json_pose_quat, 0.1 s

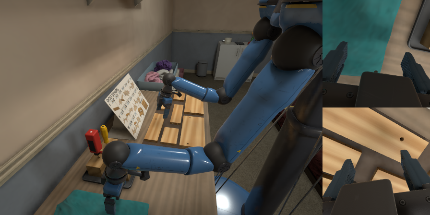R 544 -107 120, 17 3 -98, 72 -69 10, 80. L 515 447 116, 16 -1 -99, 20 -98 4, 94. Base. Camera 254 707 681, 29 -80 -52, -94 -34 0
{"right": {"position": [0.544, -0.107, 0.120], "rotation": [0.019, 0.915, 0.394, 0.087], "gripper": 0.080}, "left": {"position": [0.515, 0.447, 0.116], "rotation": [0.013, 0.992, 0.101, 0.080], "gripper": 0.094}, "base": [0.000, 0.000, 0.000]}

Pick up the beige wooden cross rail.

{"right": {"position": [0.536, -0.134, 0.116], "rotation": [0.025, 0.884, 0.462, 0.066]}, "left": {"position": [0.529, 0.399, 0.113], "rotation": [0.048, 0.985, 0.139, 0.091]}}
